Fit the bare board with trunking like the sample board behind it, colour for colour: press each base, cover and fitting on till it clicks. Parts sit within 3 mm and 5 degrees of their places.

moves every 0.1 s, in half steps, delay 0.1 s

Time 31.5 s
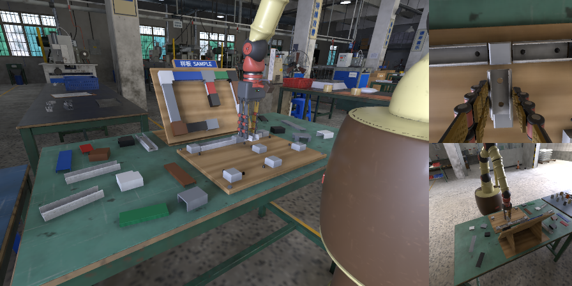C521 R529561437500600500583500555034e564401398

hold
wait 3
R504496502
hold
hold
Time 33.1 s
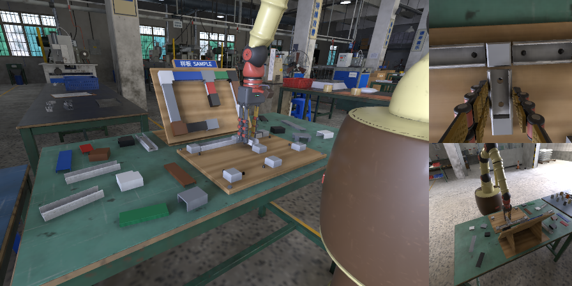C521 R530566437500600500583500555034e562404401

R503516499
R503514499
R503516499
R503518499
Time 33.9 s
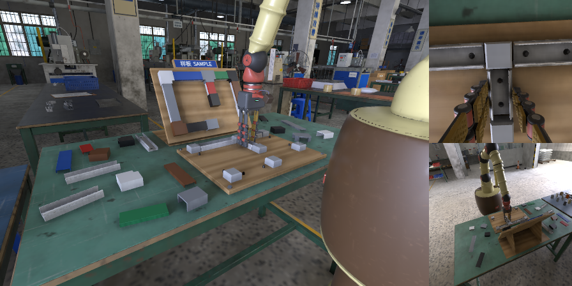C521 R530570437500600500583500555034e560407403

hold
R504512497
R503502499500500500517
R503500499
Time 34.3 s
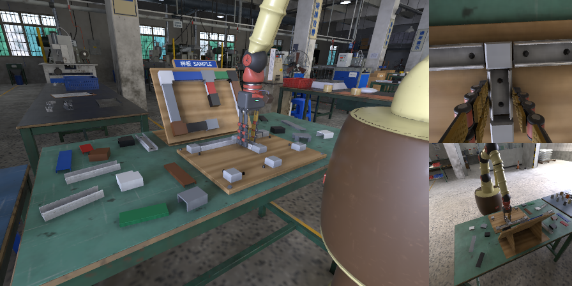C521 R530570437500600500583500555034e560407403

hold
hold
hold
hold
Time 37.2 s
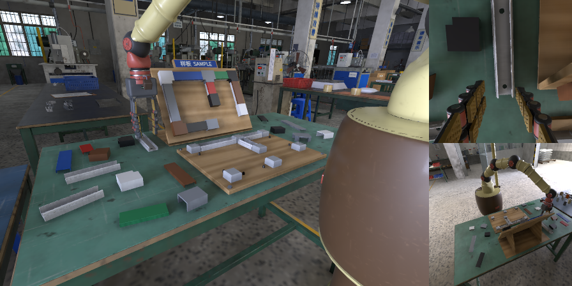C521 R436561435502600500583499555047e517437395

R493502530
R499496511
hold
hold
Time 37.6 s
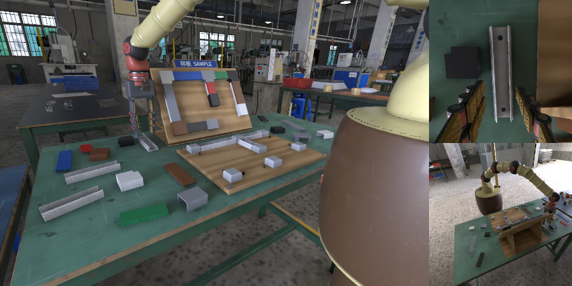C521 R432562443501600500583500555047e515444399

hold
R504498502
hold
R504496500
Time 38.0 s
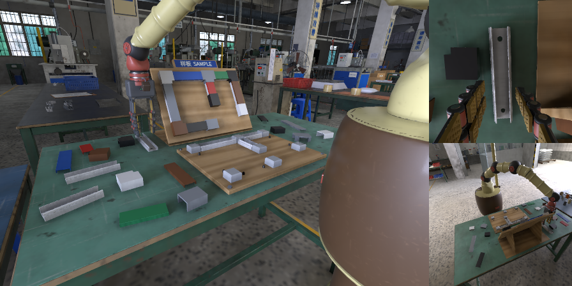C521 R432563443500600500583500555047e515444399

R506496501
hold
hold
hold
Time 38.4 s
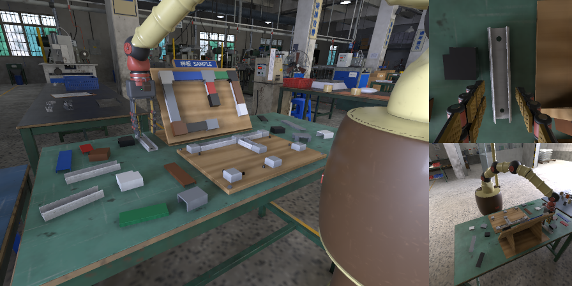C521 R432563443500600500583500555047e515444399

R503506499
R504520500
R506534501
R504536502
R504530500
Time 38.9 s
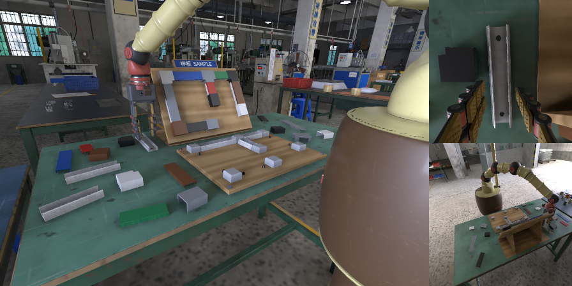C521 R433567443500600500583500555047e515447399

R503518499
hold
R504498500
R504496500499500502460
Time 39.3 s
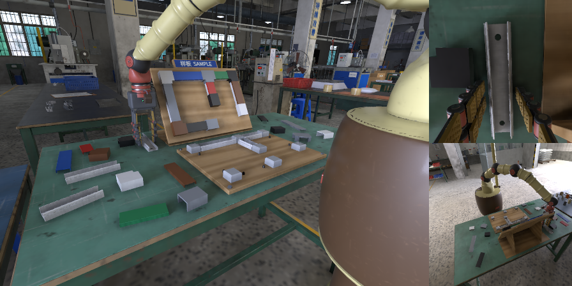C521 R433573443500600500583500555047e514450400

R504496500500500500460
R503496499500500500460
hold
R503496499500500500460
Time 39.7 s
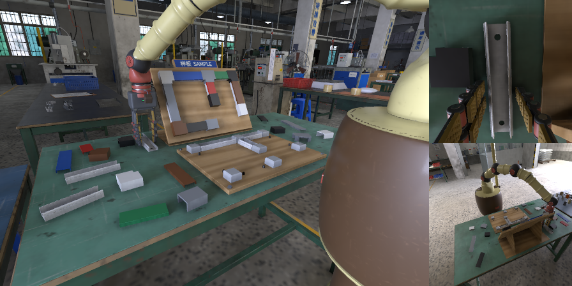C521 R433572443500600500583500555045e514450400

R504496500500500500461
hold
hold
hold
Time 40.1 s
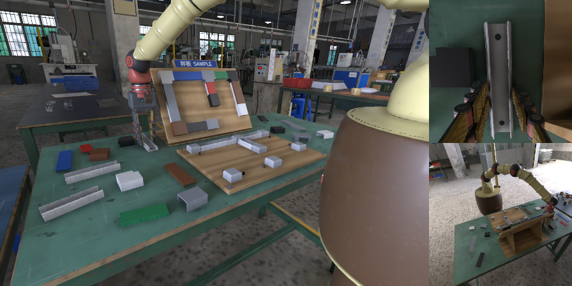C521 R433572443500600500583500555035e514450400

hold
hold
hold
R503482499
R503466499
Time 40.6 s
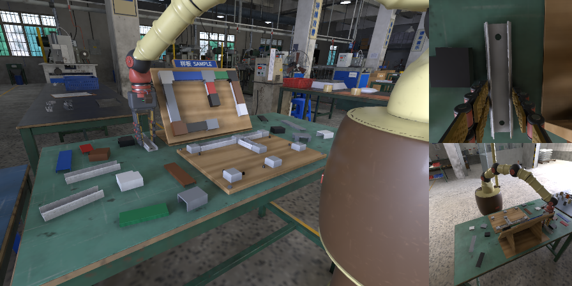C521 R433572443500600500583500555034e514450400

R506436492
R514420480
R526428450
R540458420
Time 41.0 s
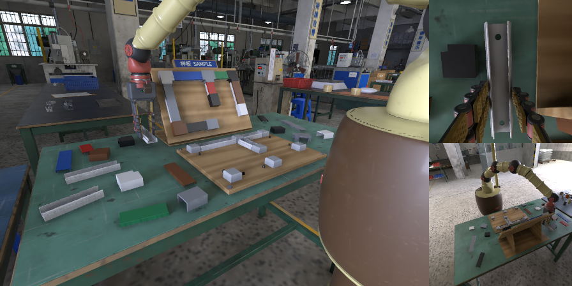C521 R433562441500600500583500555034e516441398

R559482400
R575490398
R597496407
R610496422
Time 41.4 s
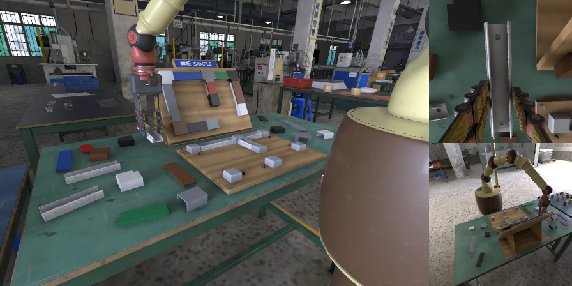C521 R445557422500600501583500555034e523424387

R621498436
R624500444
R627506447
R625512451
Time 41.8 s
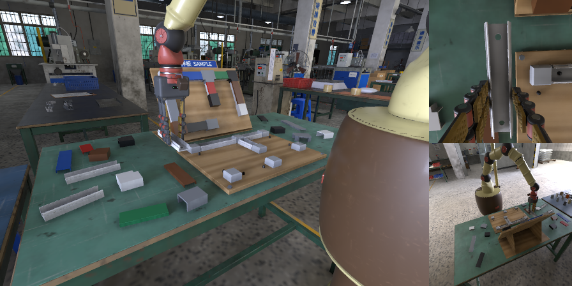C521 R469557407499600501583500555034e536409380

R614516457
R596514466
R564508477
R534504490
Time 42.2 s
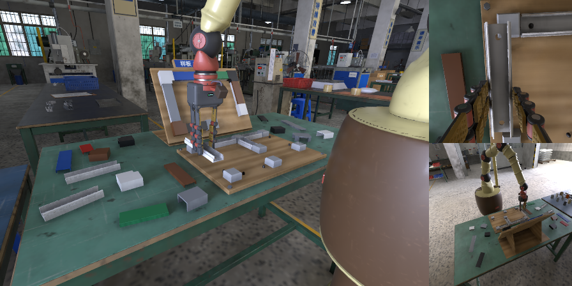C521 R493560397500600500583500555034e545402376

R512500497
hold
hold
hold
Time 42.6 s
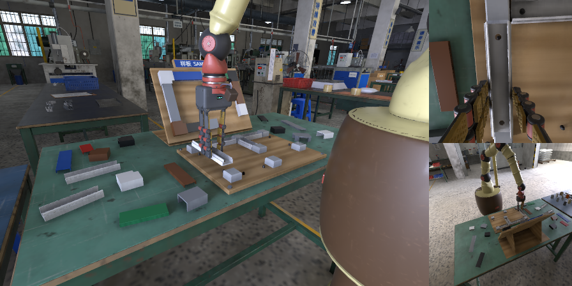C521 R497561396500600500583500555034e547402376

R504502500
R504510502500498500500
R504518502
R502520501
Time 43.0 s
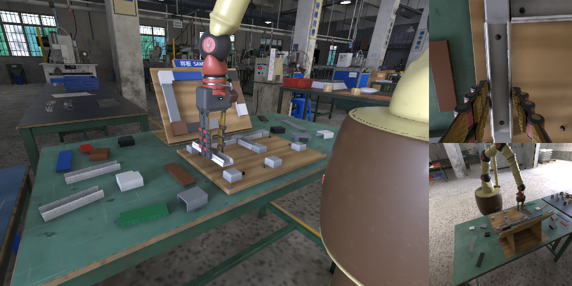C521 R497563396501600500583500556034e546403376

R504522500
R503520499
R503518499
R502514501
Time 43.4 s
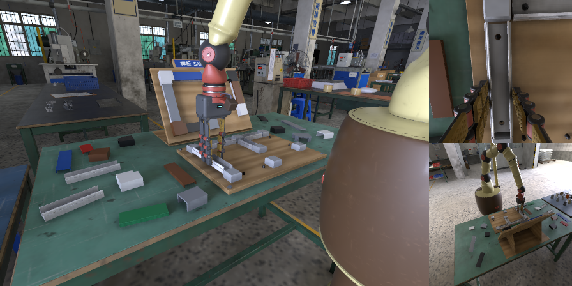C521 R497568396501600500583499556034e543406377

R504512500
R504514500
R504518500
R504520500
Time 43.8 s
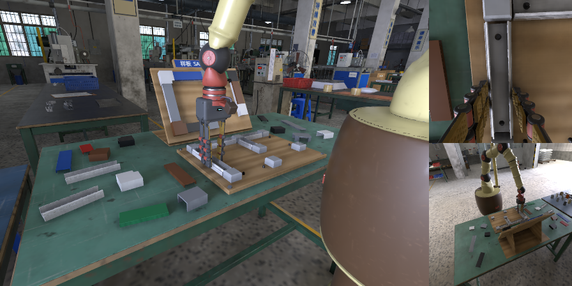C521 R497569396500600500583500556034e542407378

hold
hold
R503508499
R503500499500500500517
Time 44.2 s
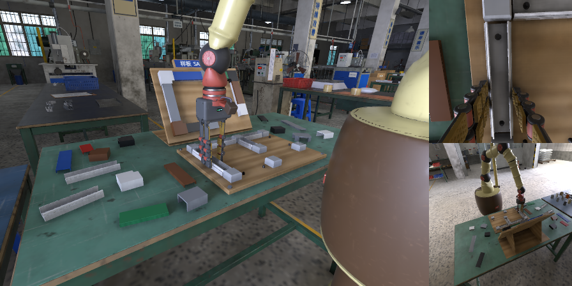C521 R497569396500600500583500556034e541408378

R503498499
hold
hold
hold
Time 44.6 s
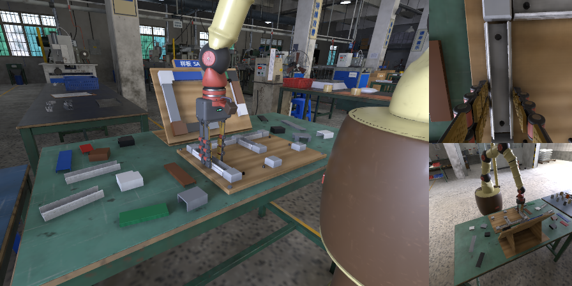C521 R497570396500600500583500556038e542407377

hold
hold
hold
hold
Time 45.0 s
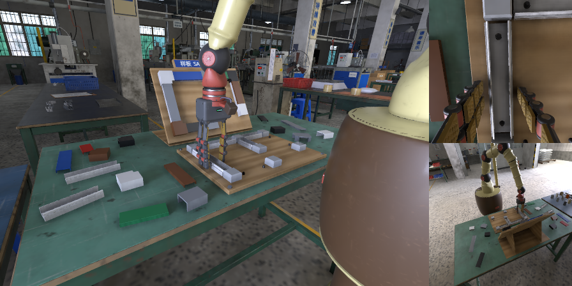C521 R497570396500600500583500556052e542407377

R502482501
R500466500
R492444494499504502500
R481436484500512500500
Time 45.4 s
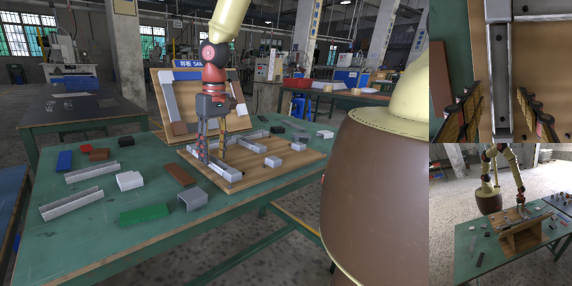C521 R497565396500600500583500556052e544405377

R453452469500524500500
R427478454500536500500
R408494443498546499500
R399496438498550499500
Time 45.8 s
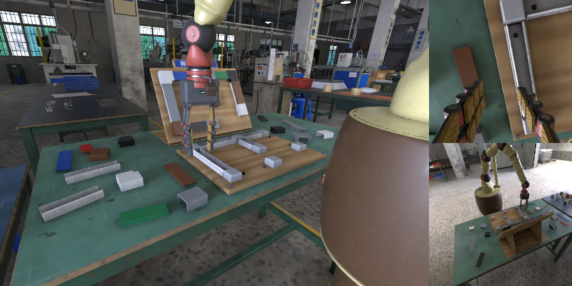C521 R485557389500600500593500537052e544402371

R399496437499550502500
R400496435499550502500
R400496435499550502500
R399496437498550504500
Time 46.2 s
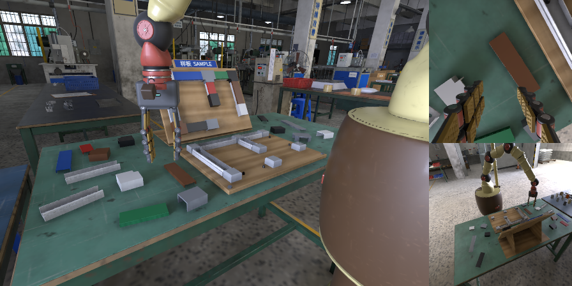C521 R462557375501600500600499500052e532408364

R399498437498552504500
R399500437499552502500
R398506436499550502500
R401514438500548504500
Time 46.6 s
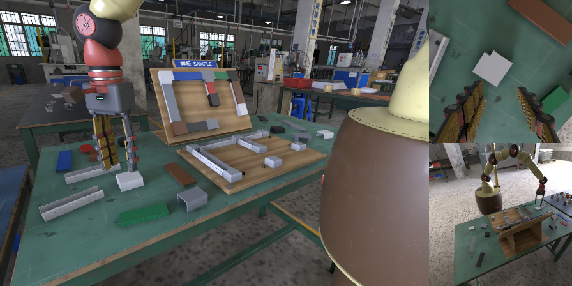C521 R440558361502600500593499463052e521418357

R411516444500544504500
R427514454499538502500
R454508471499526502500
R480502486498512504500
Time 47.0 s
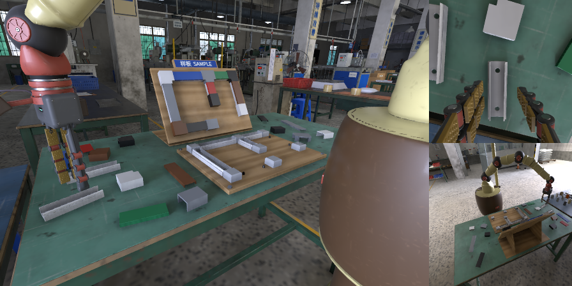C521 R422562350502600500577499437052e510432350

R495496496498504504500
hold
hold
hold
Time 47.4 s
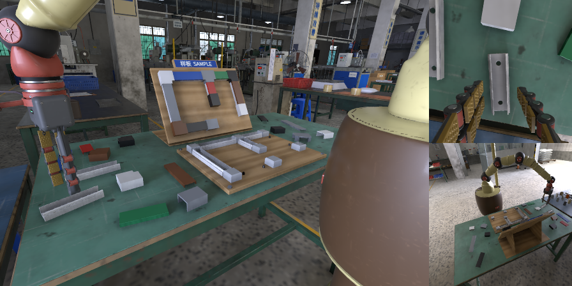C521 R420562349500600500575500434052e509435349

hold
R504508502
R503522504
R503534504
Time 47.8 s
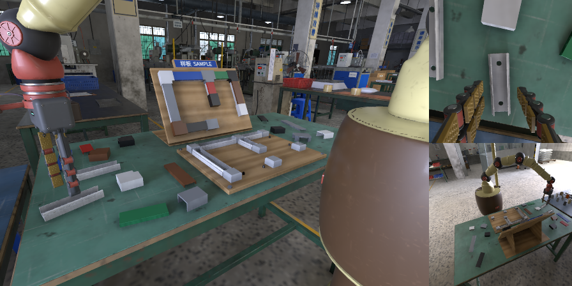C521 R420564349500600500575500434052e509435350

R503538504
R504532502
R504520500
R503504499
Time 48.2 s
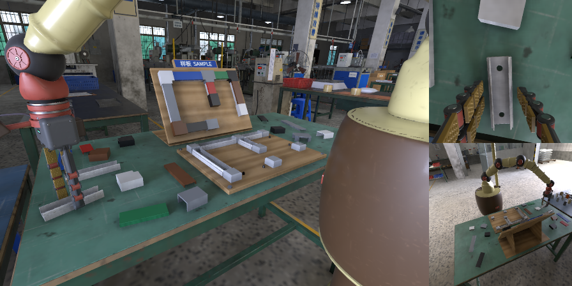C521 R420572350501600500575499434052e506441350

hold
hold
R502496501500500500460
R502496501500500500460
R503496499502500501460
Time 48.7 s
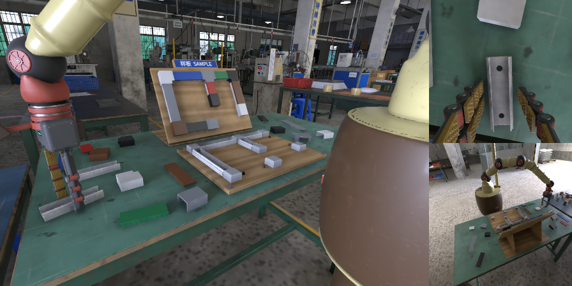C521 R420573350500600500575500434052e506442350

hold
R504496500499500502460
R504496502499500502460
R504496502500500500500
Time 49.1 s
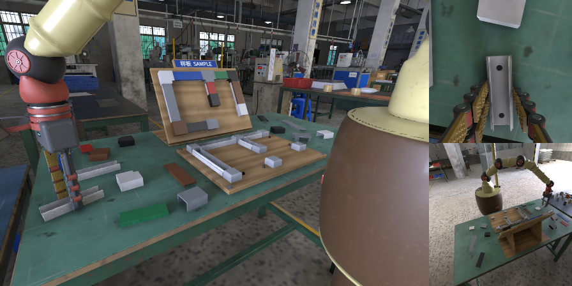C521 R420573349500600500575500434035e506441350

hold
hold
hold
hold
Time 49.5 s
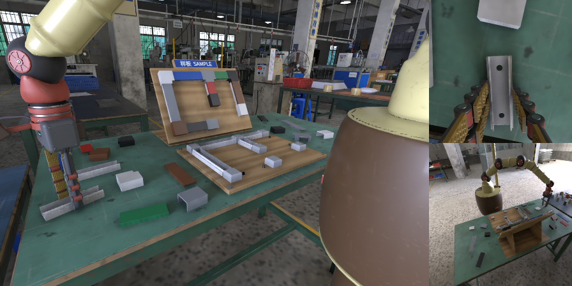C521 R420573350500600500575500434034e506442350

hold
R503482499
R504464500
R512436503
R527420508500502500500
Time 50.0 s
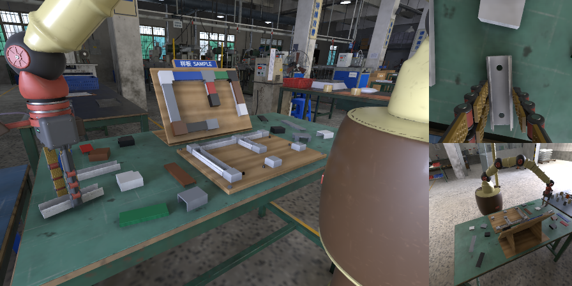C521 R420570349500600500575500434034e507439350

R555432520500504500500
R587458531501506498500
R614484541499508497500
R624492546499508497500
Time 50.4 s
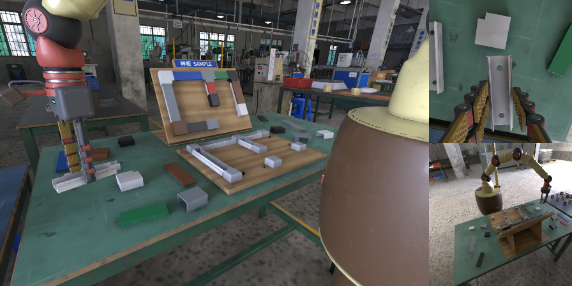C521 R431557353499600500574501432034e516424352

R631498547501510498500
R631496547501510498500
R631496545501508498500
R631496547501508498500
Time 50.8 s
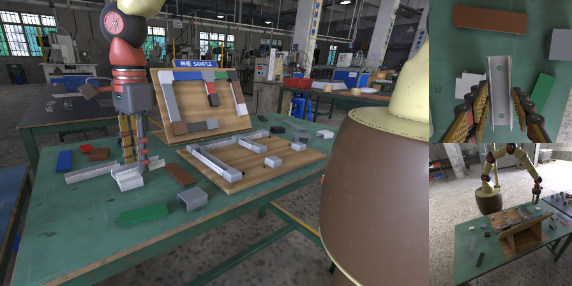C521 R457557363499600500569501427034e530410357

R631498547501510498500
R631498547501510498500
R631498547501510498500
R631500547501510498500
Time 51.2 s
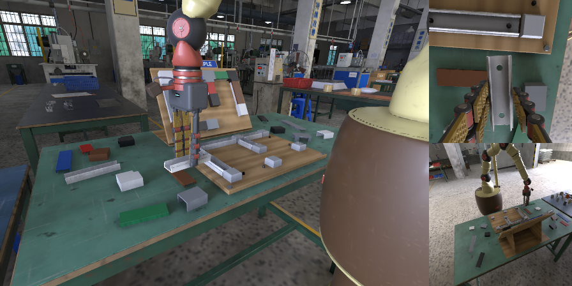C521 R485557373499600500564501423034e544400362

R631508547501508498500
R629514546501508498500
R615516542502508496500
R595514534502508496500
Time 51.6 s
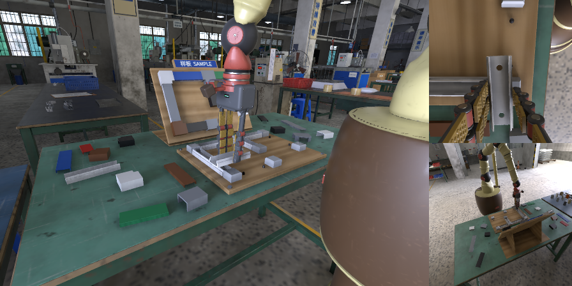C521 R513559382498600500558501419034e557395368

R562510523
R532504511
R512500503
hold
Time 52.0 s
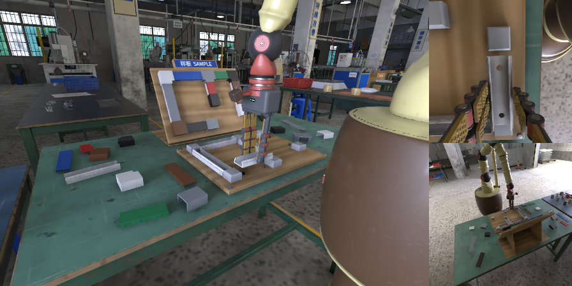C521 R527562387500600500556500417034e561395372

hold
R504496502
R504498502
R504504502
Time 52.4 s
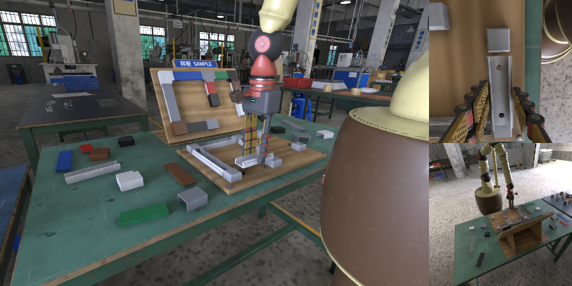C521 R527562387500600501556500417034e561395372

R504510502
R502516501
R502520501
R502522501501500503500
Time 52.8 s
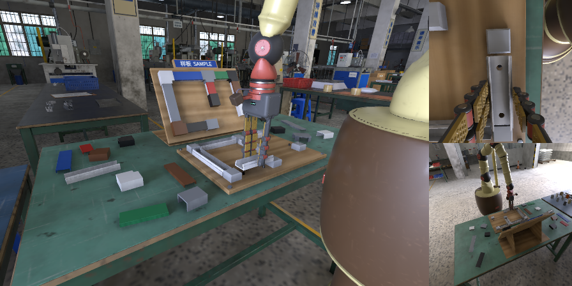C521 R527564388500600500556500417034e559396373

R502522501
R504518500
R504514500
R504512502
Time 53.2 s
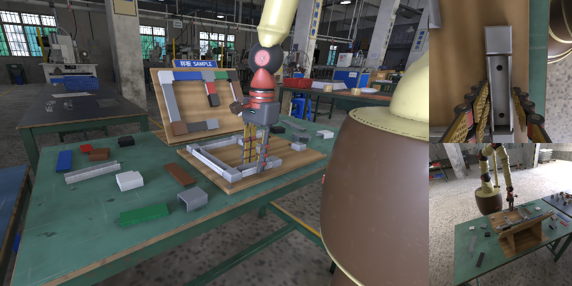C521 R527569388499600501555501417034e556400374

R504516502
R504518500
R504518502
R504520502
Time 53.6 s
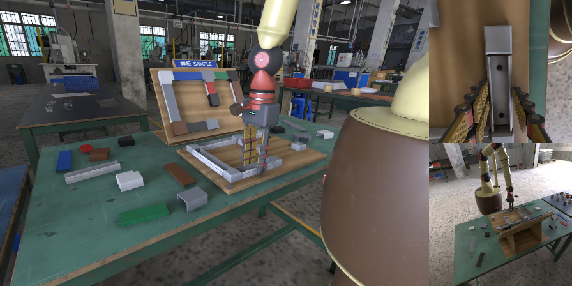C521 R527570388499600501556501417034e555401375

hold
hold
R504510502
R504502502500500500517
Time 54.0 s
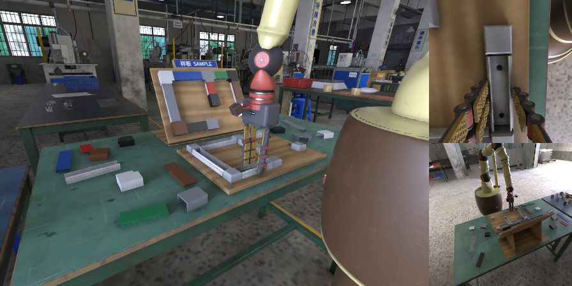C521 R527570388499600501556501417034e555401375

R504500502
hold
hold
hold
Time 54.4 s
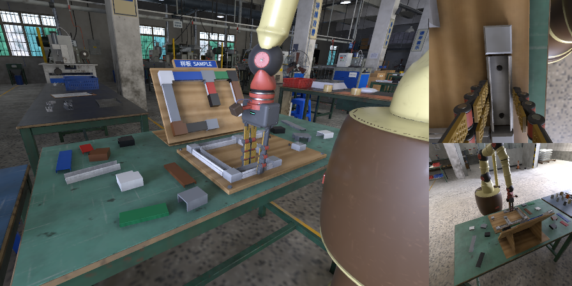C521 R527570388500600500556501417037e555401375

hold
hold
hold
hold
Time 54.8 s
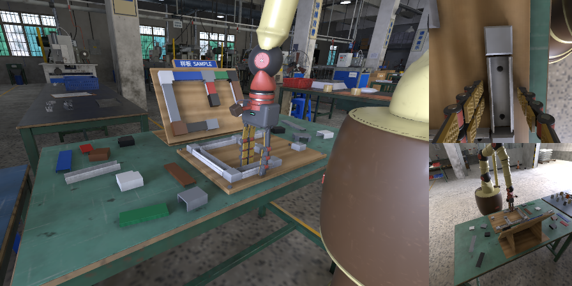C521 R527570388500600501555501417052e555401375

hold
R502482501
R500466500
R489444499
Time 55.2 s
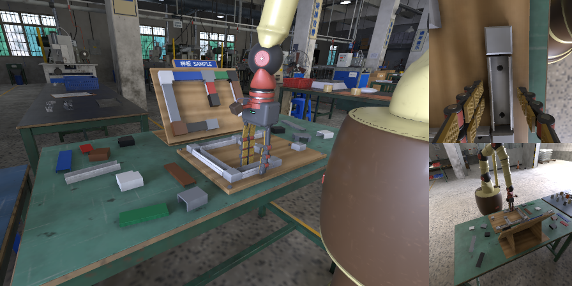C521 R527568388499600501556501417052e556400374

R474436499
R438450499500498500500
R406476497
R379494498498496499500
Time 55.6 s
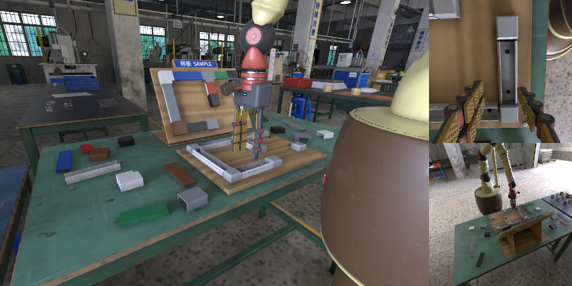C521 R518557387499600501556501417052e561393370

R369498495498496499500
R367496495499496502500
R369494495499496502500
R369494495499496502500
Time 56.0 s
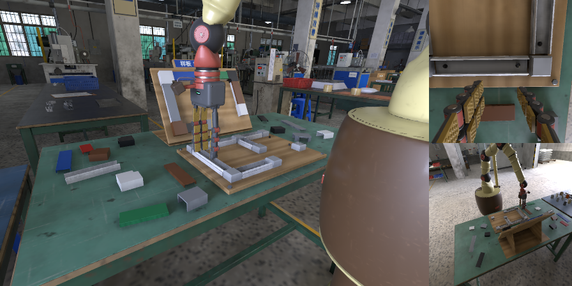C521 R489558387501600500558500419052e547400369

R367496496501496503500
R367498496500494504500
R369498495
R369496495499496502500
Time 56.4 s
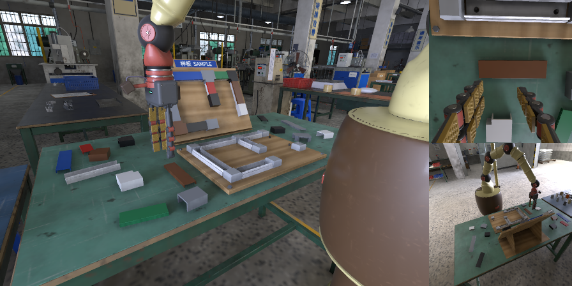C521 R460558386501600500561500421052e532410369

R367500496499496502500
R367506496501496503500
R371514496500496504500
R385516496500496504500
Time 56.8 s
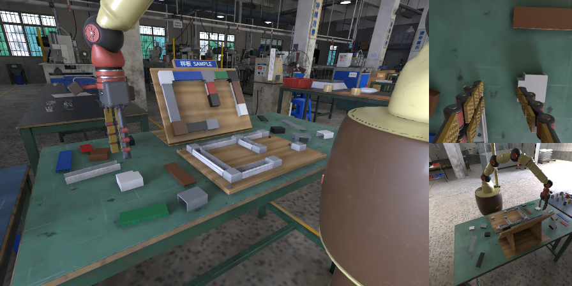C521 R431559385501600500563499423052e517425368

R406514497498496504500
R439508498
R471502500
hold
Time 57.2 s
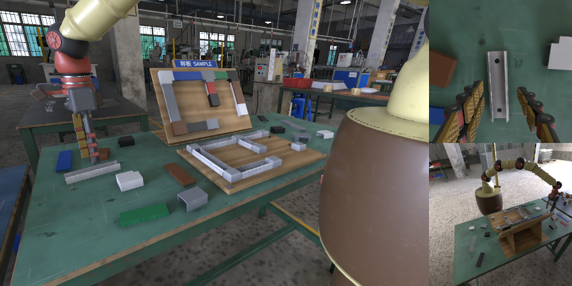C521 R413562384501600499565499424052e506443368

R502494501501500503500
hold
hold
hold
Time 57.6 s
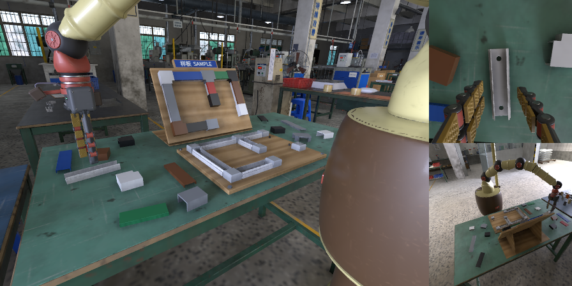C521 R413562384500600500565500424052e505444368

hold
R504508500
R504520500
R504534500
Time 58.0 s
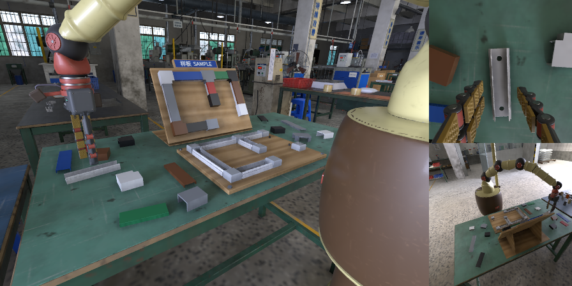C521 R413564384500600500565500424052e505444368

R502538501
R504534502
R504520500
R503504499
